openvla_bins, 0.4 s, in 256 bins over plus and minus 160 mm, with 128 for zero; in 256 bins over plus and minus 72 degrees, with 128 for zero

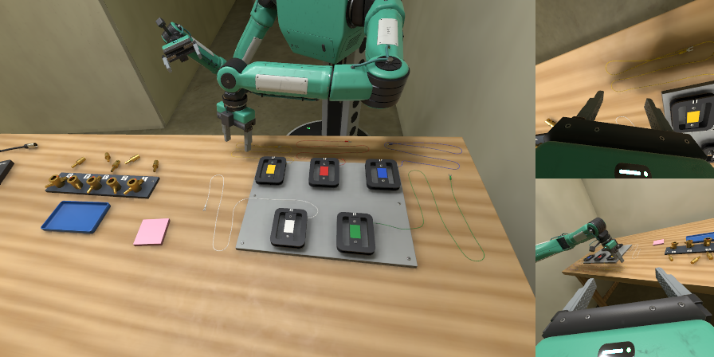R -307 -428 988, 38 75 -54, -90 43 -3, 110. L -95 -114 841, -2 75 66, 78 43 -45, 76. Camera 586, -13 -66 -74

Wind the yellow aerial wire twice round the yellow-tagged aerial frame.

128 128 128 128 128 128 255 133 131 123 127 192 183 148
